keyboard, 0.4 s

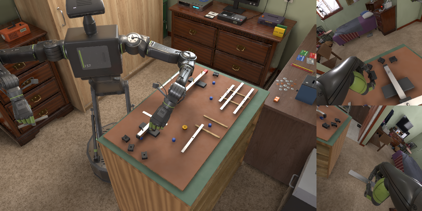R -643 915 831, 0 100 0, 53 0 -85, 3, tips 17 33 107, 18 58 108, 6 45 63, -10 43 55, -22 42 51. L -44 940 815, -19 97 14, 57 -1 82, 14, tips 15 -26 124, 15 -65 125, 6 -46 63, -10 -42 56, -22 -42 51. Base. Camera 1926, -2 70 72, 100 3 0

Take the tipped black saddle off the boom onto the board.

R> x3 L> d16 s1 k10 q10 l18 x14
